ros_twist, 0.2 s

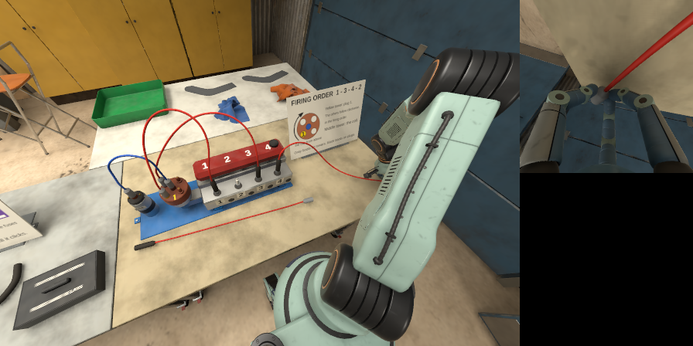R 236 -490 53, -26 -43 -86, 86 -51 0, 12, tips 0 -22 148, 8 8 146, -3 8 143. Base. Head -20 55. Camera 38 185 697, 54 -20 -82, -34 -94 0

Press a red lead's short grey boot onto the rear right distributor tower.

twist: {linear: {x: -0.005, y: 0.074, z: 0.165}, angular: {x: 0.28, y: -0.02, z: 0.44}}
gripper: {position: 0.000}
thumb: {thumb_x: 0.000, thumb_y: 0.000, thumb_z: 0.000}
index: {index_x: 0.000, index_y: 0.000, index_z: 0.000}
middle: {middle_x: 0.000, middle_y: 0.000, middle_z: 0.000}
cmd_vel: {linear: {x: 0.000, y: 0.000}, angular: {z: 0.00}}
head: {pan: 0.00, tilt: 0.00}
